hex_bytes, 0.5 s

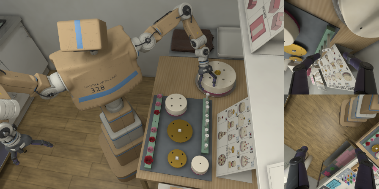R -555 835 328, 0 100 0, 88 0 48, 126, tips 0 -74 146, 0 74 147. L 310 1158 866, 18 82 -54, 95 1 32, 62, tips 0 40 146, 0 -39 147. Base. Camera 1322, -9 81 58, 99 11 0

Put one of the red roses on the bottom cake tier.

8048007FE8008008000008008008008008008006E93019A0A8D7BEBAC80D800800800800800800800800800
